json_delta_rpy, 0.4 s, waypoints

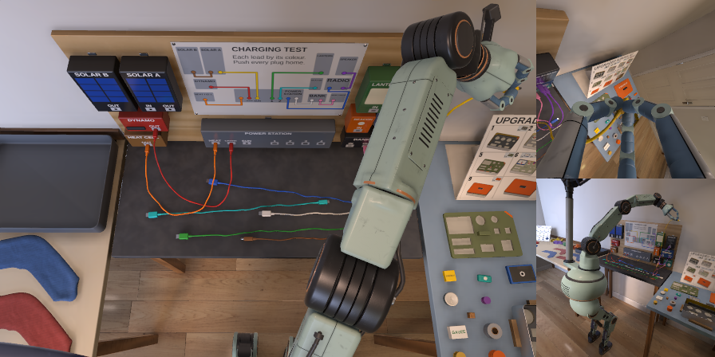R 608 -362 1308, 22 -78 -59, -76 -51 39, 3, tips 0 -12 146, 3 1 142, -8 9 145. Base. Camera 172 38 1877, 35 3 -94, 9 -100 1

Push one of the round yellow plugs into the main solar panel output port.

{"arm": {"grip": 0.00, "thumb": {"thumb_x": 0.0, "thumb_y": 8.1, "thumb_z": -3.5}, "index": {"index_x": -4.4, "index_y": -1.9, "index_z": -2.6}, "middle": {"middle_x": 9.1, "middle_y": -10.0, "middle_z": -6.4}}}
